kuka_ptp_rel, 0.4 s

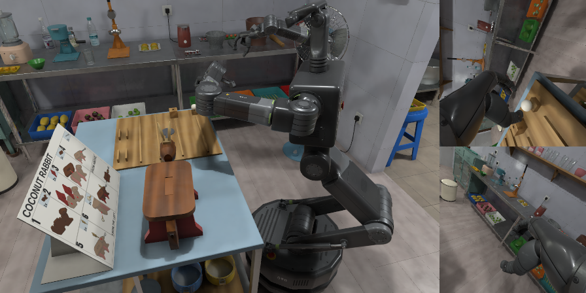R joints 137 85 -104 120 65 -73 62, 487 -410 265, 34 6 -94, 88 -39 29, 58, tips 15 10 124, 23 83 125, 7 83 125, -10 40 66, -22 39 59. L joints 99 6 -92 81 55 -57 12, 592 -116 106, 46 21 -87, -42 91 0, 43, tips 15 -18 124, 23 -76 125, 6 -76 125, -10 -40 66, -21 -39 60. Torso joints 208. Base. Camera -36 1090 772, 32 -74 -59, -92 -39 -1

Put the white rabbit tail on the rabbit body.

R: GRIP(58.5)
L: PTP_REL {A1 -3.82, A2 0.20, A3 -1.35, A4 -3.95, A5 -1.73, A6 4.42, A7 -2.81}
L: GRIP(43.6)
